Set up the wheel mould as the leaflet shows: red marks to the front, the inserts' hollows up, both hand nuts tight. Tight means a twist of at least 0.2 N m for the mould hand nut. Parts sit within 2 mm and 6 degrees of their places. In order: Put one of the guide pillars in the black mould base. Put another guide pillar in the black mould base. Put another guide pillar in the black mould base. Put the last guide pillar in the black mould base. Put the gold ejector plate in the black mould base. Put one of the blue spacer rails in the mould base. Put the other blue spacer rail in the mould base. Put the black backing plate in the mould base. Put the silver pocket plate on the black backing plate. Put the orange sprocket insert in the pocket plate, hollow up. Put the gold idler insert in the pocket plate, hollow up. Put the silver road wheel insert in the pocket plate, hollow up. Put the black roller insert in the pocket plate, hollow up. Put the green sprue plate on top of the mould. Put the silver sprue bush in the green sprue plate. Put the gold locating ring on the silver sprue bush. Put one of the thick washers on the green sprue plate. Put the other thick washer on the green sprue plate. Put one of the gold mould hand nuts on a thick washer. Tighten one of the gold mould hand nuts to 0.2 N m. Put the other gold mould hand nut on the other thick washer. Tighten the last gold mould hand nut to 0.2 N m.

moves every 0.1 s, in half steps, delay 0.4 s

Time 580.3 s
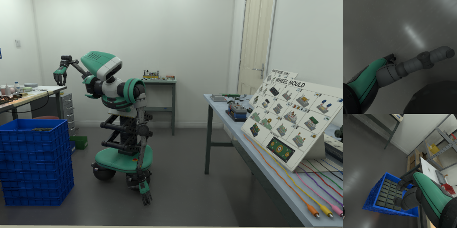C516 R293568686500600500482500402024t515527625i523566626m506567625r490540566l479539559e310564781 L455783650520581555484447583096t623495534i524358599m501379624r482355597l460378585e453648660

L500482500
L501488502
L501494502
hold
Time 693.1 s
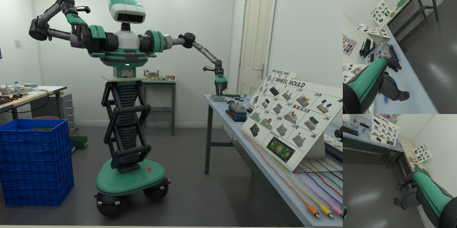C516 R395496534501600500573499432024t515527625i523566626m506567625r490540566l479539559e311476595 L584575643502600497508503600070t515496625i524411625m506411625r490460566l478461559e536481713

hold
hold
B502503503
B509511512
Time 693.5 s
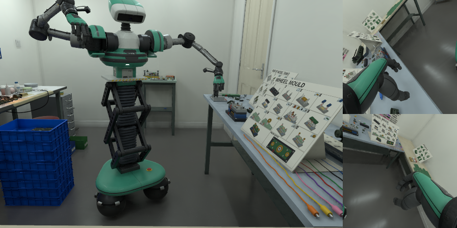C516 R395496534501600500573499432024t515527625i523566626m506567625r490540566l479539559e311476595 L583577651501600497518503598070t515496625i524411625m506411625r490460566l478461559e535481713

B519523524
B527534534
B531540539
B531540539
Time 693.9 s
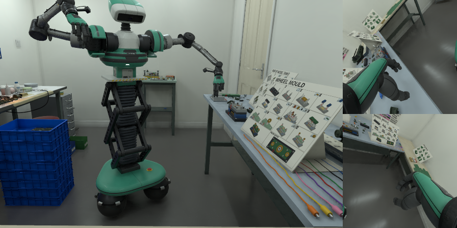C516 R398496533501600500574499433024t515527625i523566626m506567625r490540566l479539559e315476593 L585576653502600497517503599070t515496625i524411625m506411625r490460566l478461559e537481715

B526534534
B518523524
B508511512
B507507508
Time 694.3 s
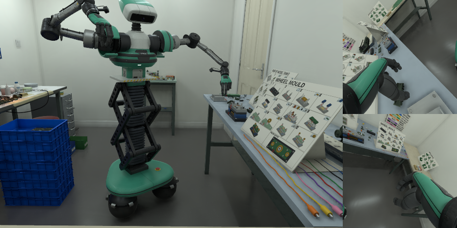C516 R434496529500600500581500442024t515527625i523566626m506567625r490540566l479539559e342476580 L606578668501600497506503600070t515496625i524411625m506411625r490460566l478461559e550481725

B515513515
B525522525
B532529533
B535532536
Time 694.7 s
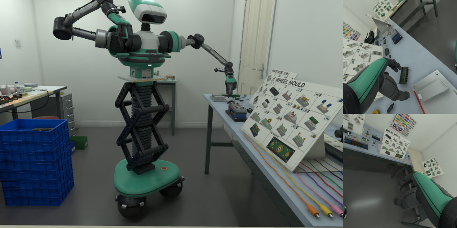C516 R447496529501600500584499446024t515527625i523566626m506567625r490540566l479539559e354476575 L612577677502600497501503600070t515496625i524411625m506411625r490460566l478461559e554481730

B534531535
B528526530
B520518522
B510509511
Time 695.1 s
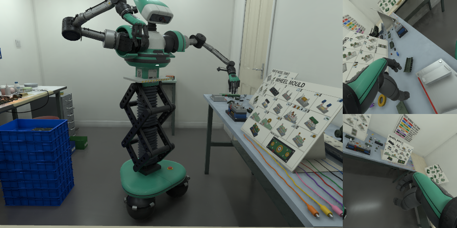C516 R477496527500600500589500454024t515527625i523566626m506567625r490540566l479539559e378476565 L627578689502600498492503600070t515496625i524411625m506411625r490460566l478461559e564481737

B507505507
L494494499500502500500 B513508512
B523514520
B530519527
